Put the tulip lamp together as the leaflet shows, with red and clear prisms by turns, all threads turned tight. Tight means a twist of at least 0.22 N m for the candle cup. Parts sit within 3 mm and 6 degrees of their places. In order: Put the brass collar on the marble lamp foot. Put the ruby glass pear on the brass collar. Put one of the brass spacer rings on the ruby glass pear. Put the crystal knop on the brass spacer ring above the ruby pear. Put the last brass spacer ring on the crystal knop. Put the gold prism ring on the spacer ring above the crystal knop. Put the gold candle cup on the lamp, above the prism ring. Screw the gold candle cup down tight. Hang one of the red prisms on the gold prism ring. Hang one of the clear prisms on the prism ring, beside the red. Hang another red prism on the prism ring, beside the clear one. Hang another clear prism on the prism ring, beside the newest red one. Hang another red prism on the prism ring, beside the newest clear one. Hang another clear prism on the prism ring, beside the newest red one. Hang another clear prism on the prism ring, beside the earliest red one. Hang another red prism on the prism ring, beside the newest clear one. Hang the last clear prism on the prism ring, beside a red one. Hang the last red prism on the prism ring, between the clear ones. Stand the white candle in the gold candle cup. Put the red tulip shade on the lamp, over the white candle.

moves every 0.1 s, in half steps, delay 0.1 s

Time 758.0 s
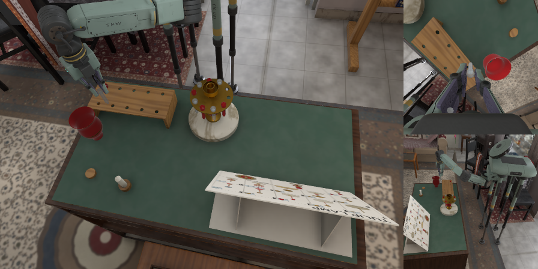C561 R407668384499600500426500433016e478635432

R591490444498470498500
R595490447498468498500
R596488449500468500500e530492516
R598490454500468500500
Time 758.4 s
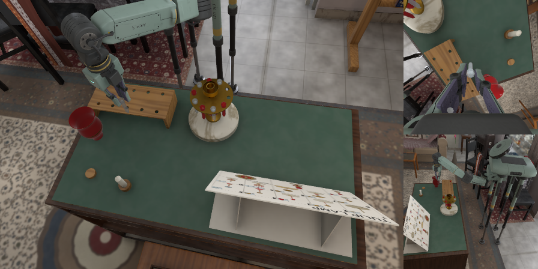C561 R431665371499600501447500415016e485635435

R601490460498468498500
R602490466498468498500
R603488472500468500500
R604488481500468500500
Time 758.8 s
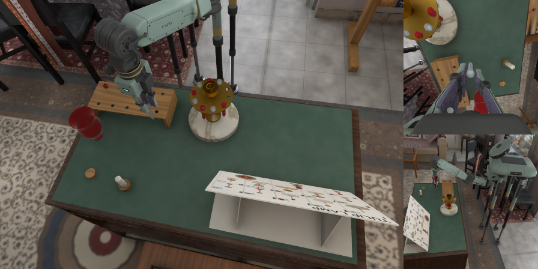C561 R451663364500600500466500406016e491634438

R604490493500468498500
R609490504498468498500
R605490517498470500500
R601490531500472500500
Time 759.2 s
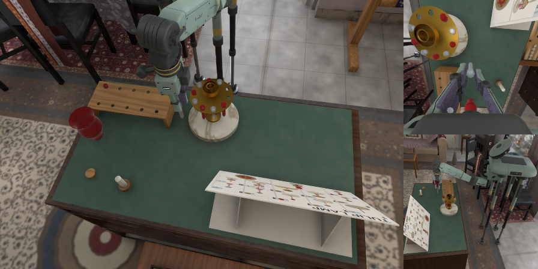C561 R474661365500600500490500401016e501633445

R597492542500472500500e560500549
R594494552500472498500e566522544
R589498557502474498500e567534542
R579504556502478500500e560532545
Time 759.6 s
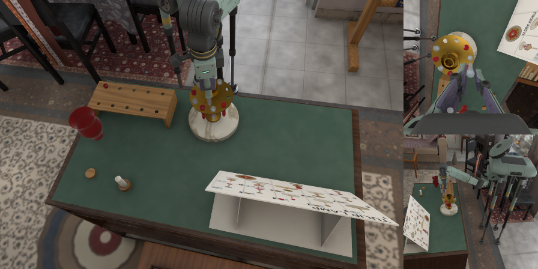C561 R497660377500600500513500401016e515637455

R560512549502482500500
R545518539502486500500
R523520522502492500500
R509520507
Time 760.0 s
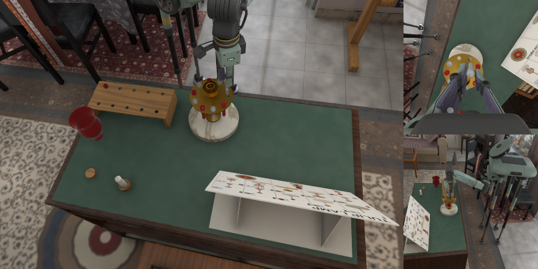C561 R505664384500600500522500402016e524641464

R502514502
hold
hold
hold
hold
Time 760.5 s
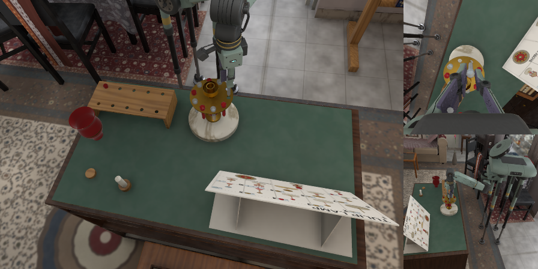C561 R505665385500600500522500402016e524642464

R498508498
R498518498498500500500
R500526498
R502532500
R500542500
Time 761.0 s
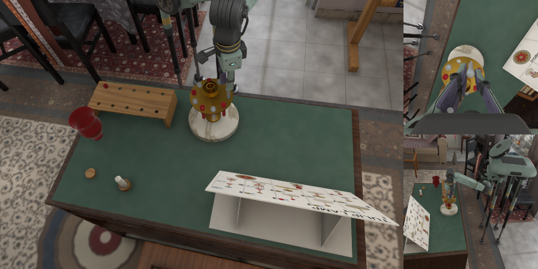C561 R505669384500600499522500402016e526644465

R500550500
R500548500e511510510
R500538500e506494515
R500526502e505494511
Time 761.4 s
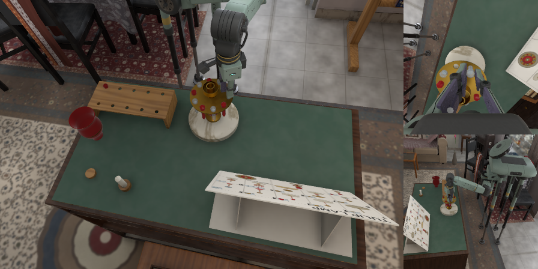C561 R505679384500600500522500402016e529647467

R500516502
R500508500
hold
hold
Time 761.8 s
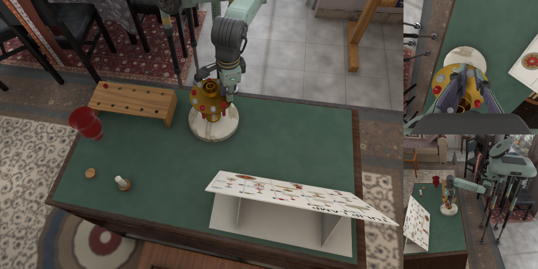C561 R505682384500600500522500402016e529647468

R500500500500500500507
hold
hold
hold
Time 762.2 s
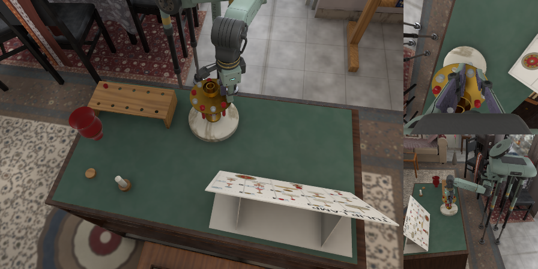C561 R505682384500600500522500402023e529647468

hold
hold
R500486500
R500472500
R500460500
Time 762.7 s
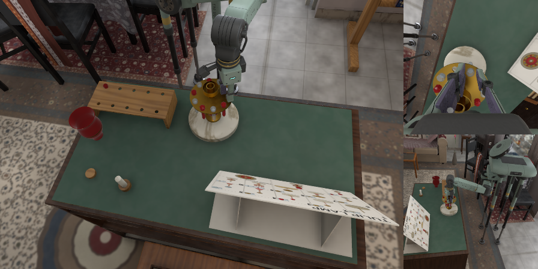C561 R505679384500600499522499402023e529646467

R500452500
R500452500
R500462500e489492490
R500474500e493500491
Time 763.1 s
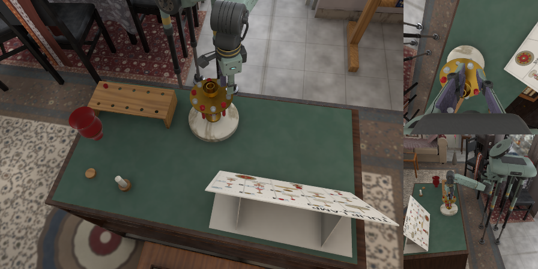C561 R505670384500600499522499402023e526642466

R500484500
hold
hold
R500500498
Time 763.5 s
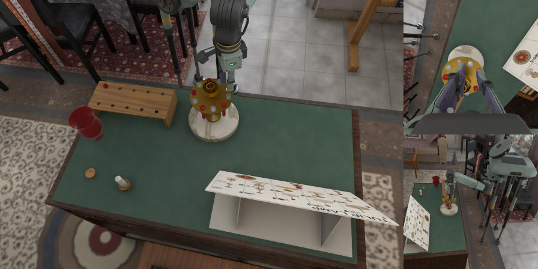C561 R505667384500600500522500402023e525642465

hold
hold
Re503516492
Re506530485
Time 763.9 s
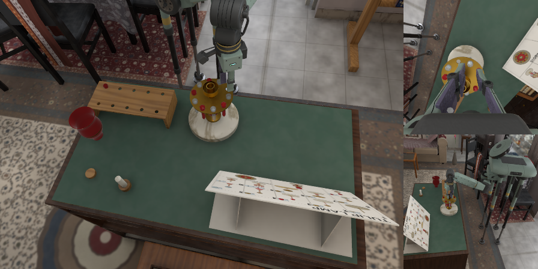C561 R505667384500600500522500402023e525643464

Re504528484
hold
hold
hold
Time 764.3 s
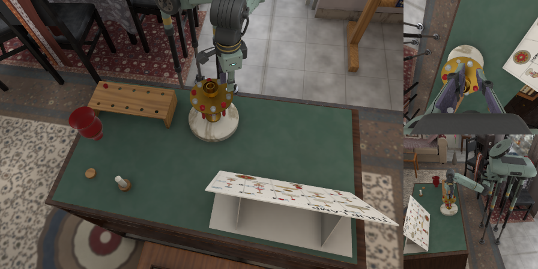C561 R505667384500600500522500402023e526647463

hold
B500502500
B500509501
B500519501
B500527502
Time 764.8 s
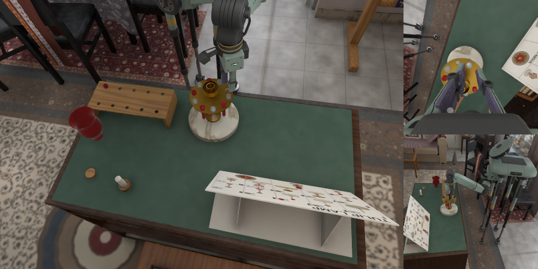C561 R509667383500600499522499402023e530647461

B499531502
B499531502
B500526501
B500518501
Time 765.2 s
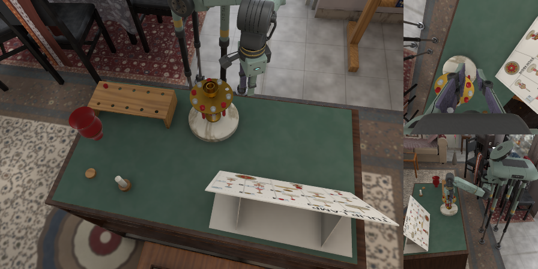C561 R523667378500600500522500403023e543647457

B500509501
hold
R498498502
hold
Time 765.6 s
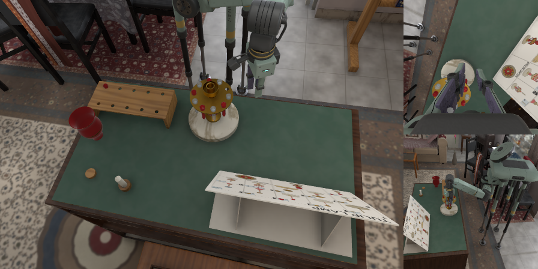C561 R525667377500600500523500403023e545647456

hold
hold
hold
R475496508500506500512e497480510
R449492517500514500500e494472511
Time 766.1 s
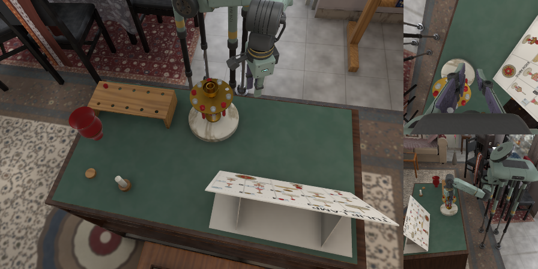C561 R524667378500600500522500402023e544645457

R434490521500518500500e493478505
R426492524500520500500e494490497
R413492528500526500500
R405490531500530502500
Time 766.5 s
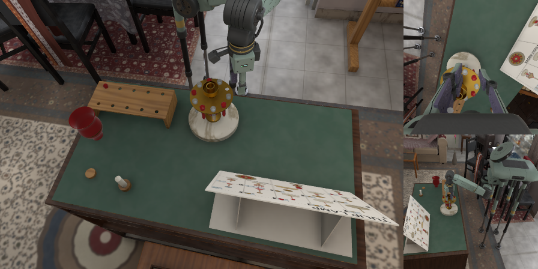C561 R509665383501600499507499400035e543642457

R401492530502530502500
R400498532502532502500
R398502534502536500500
R400504532500534500500
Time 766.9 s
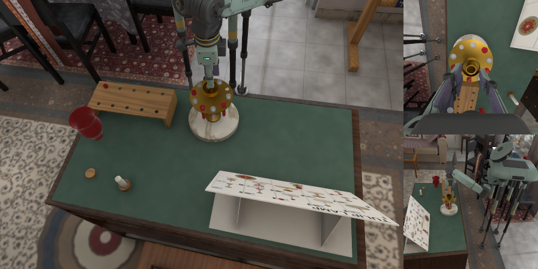C561 R486664390500600499483499402035e539641451

R401510530500534502500
R401516530502536502500
R400522532502538500500
R403524530502536500500
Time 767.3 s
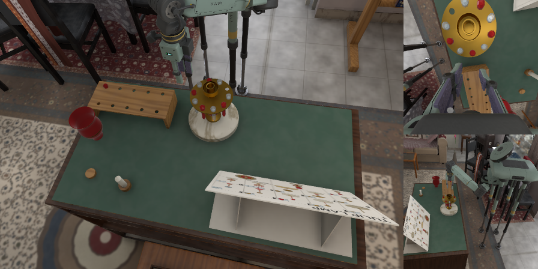C561 R464667396500600500457500410035e532641443

R403524530500538502500e455500459
R405522531500536502500
R402522532500536502500
R403524530502536502500
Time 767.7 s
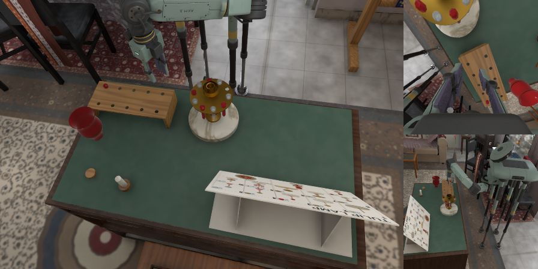C561 R443672403501600500433500426035e520641433

R403526530502536502500
R405524531500536500500
R400524532500536500500
R400524532500534502500
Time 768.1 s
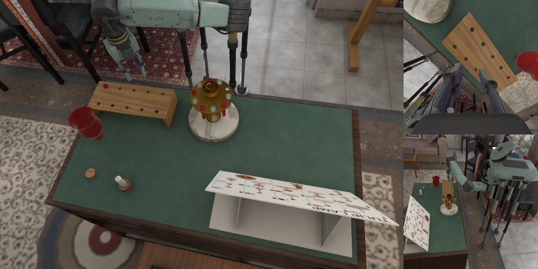C561 R421678410501600500415501447035e503642424

R405526531500532502500
R405528531500532502500
R411532528500528502500
R420540525500526502500
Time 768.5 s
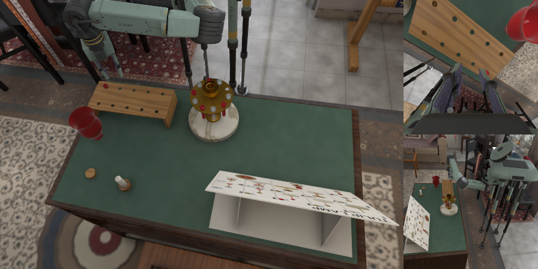C561 R399684417500600500405501470035e485644418

R443544518500520502500
R464546511500516502500
R485536504500510502500
R494526501500508500500
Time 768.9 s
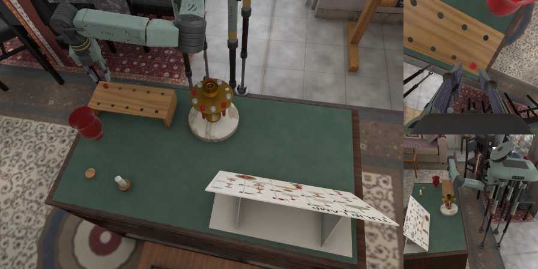C561 R388693421500600500401500484035e477649415

R500512500
hold
hold
R500500500
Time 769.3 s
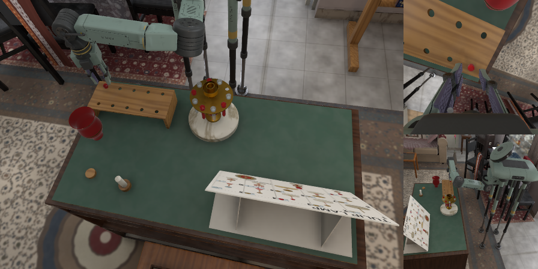C561 R388696421500600500401500486035e477650415

hold
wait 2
R498512500
R498526500
R498530500
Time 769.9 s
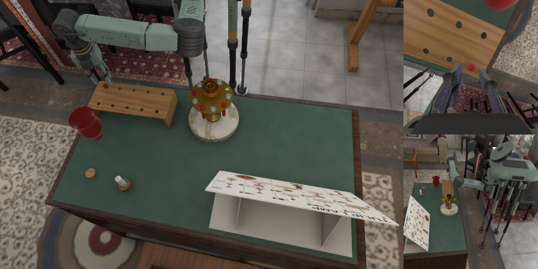C561 R388698421500600500401500486035e477651414

R500526502
R500520502500500502500
R500514500
hold
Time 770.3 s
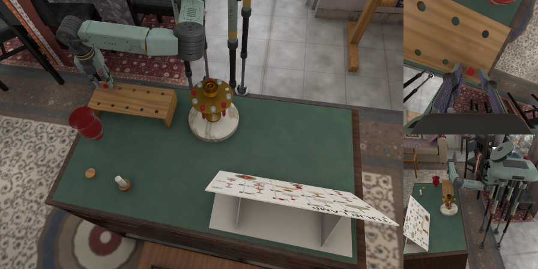C561 R387703421499600500401499486035e477653414

R500502500
R500500500500500500479
hold
hold
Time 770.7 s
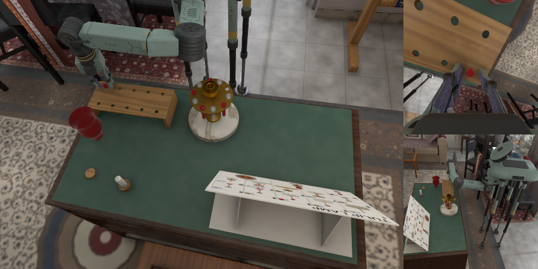C561 R387703421499600500401499486032e477654414

hold
hold
hold
hold
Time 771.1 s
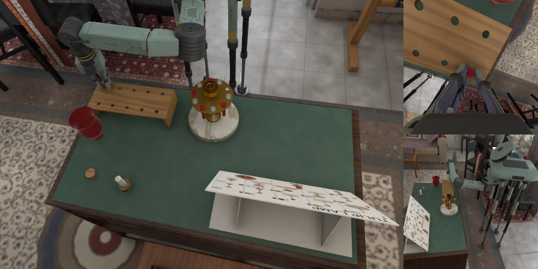C561 R387703421499600500401499486016e477654414

R500500500500500500497
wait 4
R500482500
R500458500
R500432500
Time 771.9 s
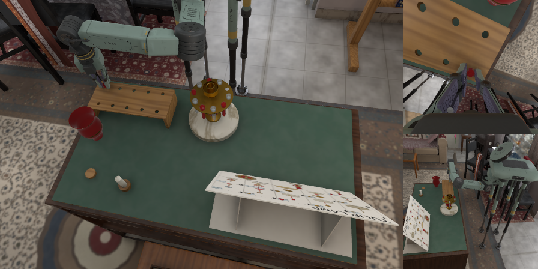C561 R388697421499600500401499486016e477652414

R502412500
R510402501500494500500
R523400505500490498500
R549414507500486498500
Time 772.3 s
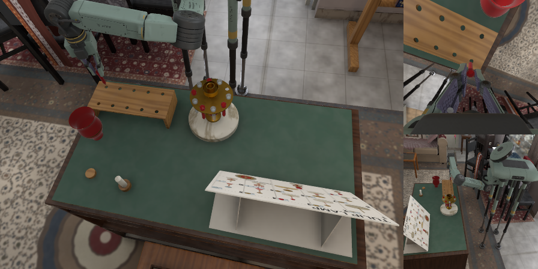C561 R390678421500600500402500482016e477642418

R574432509500484500500
R592450509500482500500e583474526
R600464506500480500500
R605474501500480498500
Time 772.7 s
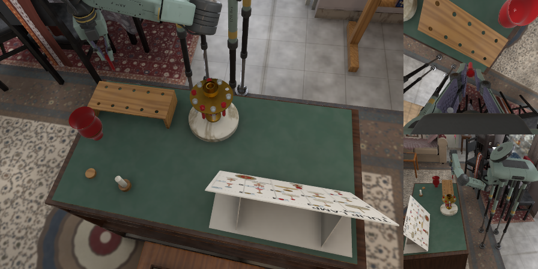C561 R409666423499600499405499469016e494636424

R604482495500480498500
R607486489502480498500
R605488485502480498500
R606490479500478498500
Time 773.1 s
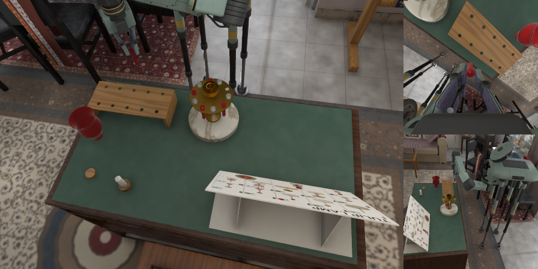C561 R432662421499600500411499455016e514639431

R605492475500478498500e583500556
R603492471502480498500e579490568
R602494468500480498500e568498562
R600494464500478498500e559492567
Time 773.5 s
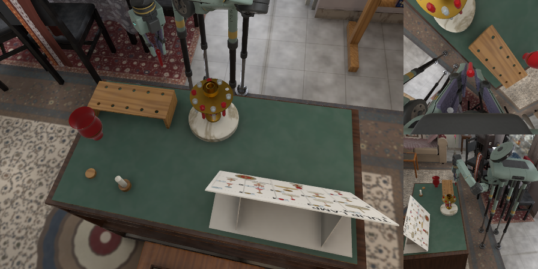C561 R455660415499600500419499441016e531639444

R600494462500478498500e551492564
R601494460500480498500e541506548
R599496458500482500500e535516535
R600496454500480500500e529508537
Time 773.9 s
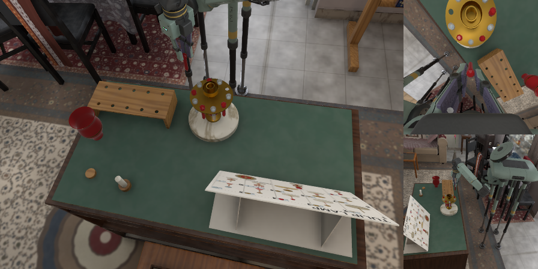C561 R477659407499600500429499430016e541640455

R597496456498482498500e521498535
R591500457498484498500e516498529
R585506458500484498500e511500520
R568514463500488498500e510508512
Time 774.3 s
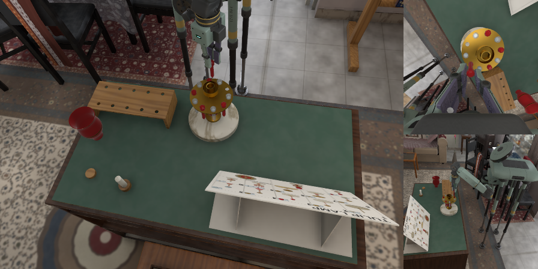C561 R497659397499600500439500421016e545640461

R548522473498492498500e509510507
R525524483498494498500e507504509
R509522493e505498511
R502514498
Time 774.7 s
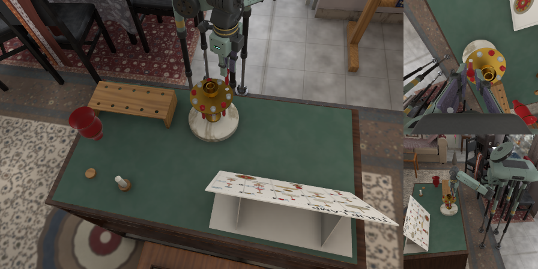C561 R504664393500600500443500418016e546641463

hold
hold
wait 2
R498508500500500502500
R498518500
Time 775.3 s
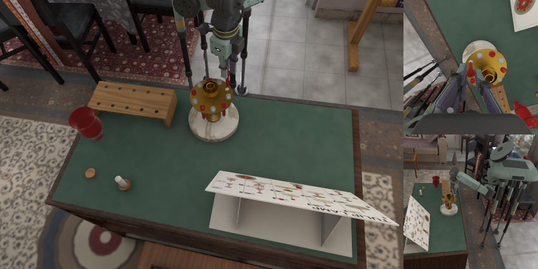C561 R504665393500600500443500418016e547642464

R498526500
R498530500
R500542500e509510509
R500550500e507496519
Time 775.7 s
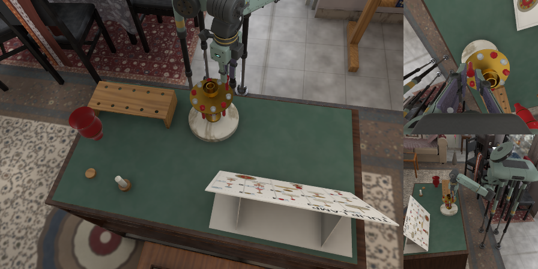C561 R504672393500600500443499418016e549645464

R502548500e508498517
R500538500e507508507
R500528500e506510503
R500518500
